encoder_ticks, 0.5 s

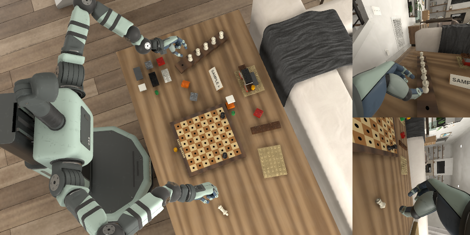R joints 127 47 40 111 32 29 -78, 584 -268 134, 36 -39 -85, 84 52 13, 19, tips 12 17 104, 13 60 105, 5 37 62, -8 34 55. L joints 145 75 7 120 17 43 2, 507 398 77, 59 -33 -74, -50 -87 -1, 18, tips 13 -18 104, 13 -60 106, 6 -37 63, -9 -34 55. Torso joints 589. Base. Camera 595 -526 1868, -7 32 -94, 99 -5 -9
3492,2587,2504,3315,2407,2382,1163,19,12,17,104,13,60,105,5,37,62,-8,34,55,3698,2898,2125,3417,2245,2540,2071,18,13,-18,104,13,-60,106,6,-37,63,-9,-34,55,589,0,0,2048

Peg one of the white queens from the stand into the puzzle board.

3390,2537,2450,3237,2272,2416,955,18,12,18,104,13,60,105,5,37,62,-8,34,55,3706,2899,2123,3419,2252,2539,2074,18,13,-18,104,13,-60,106,6,-36,62,-9,-34,55,587,0,0,2048
